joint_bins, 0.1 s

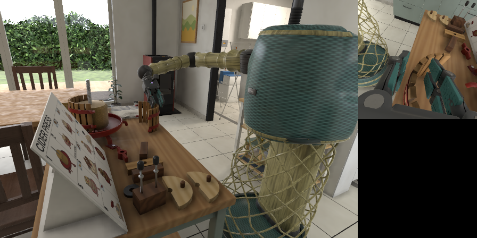R joints 78 74 93 113 138 64 -79, 595 -247 936, -18 80 -57, 98 21 -1, 40. Torso joints 614. Camera 784 795 1239, -27 -90 -35, -96 27 4

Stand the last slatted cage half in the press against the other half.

128 128 128 128 128 128 128 1 128
